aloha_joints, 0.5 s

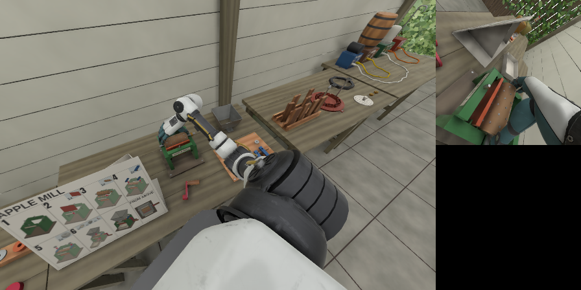R joints 24 27 93 57 -88 -68, 528 -310 921, 25 -8 -97, 34 94 0, 96, tips 16 -19 119, 21 114 119, 5 113 122, -12 109 121, -28 105 101. Torso joints 399. Base. Head -50 51. Camera 46 -63 1495, 39 -48 -79, -77 -64 1
[0.421, 0.475, 1.620, 0.994, -1.535, -1.179, 1.00, 0.016, -0.019, 0.119, 0.021, 0.114, 0.119, 0.005, 0.113, 0.122, -0.012, 0.109, 0.121, -0.028, 0.105, 0.101, 0.399, 0.000, 0.000, 0.000, -0.880, 0.895]

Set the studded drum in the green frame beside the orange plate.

[0.412, 0.465, 1.597, 0.984, -1.515, -1.204, 1.00, 0.014, -0.002, 0.123, 0.019, 0.096, 0.125, 0.005, 0.100, 0.124, -0.013, 0.109, 0.120, -0.028, 0.105, 0.101, 0.399, 0.000, 0.000, 0.000, -0.878, 0.894]
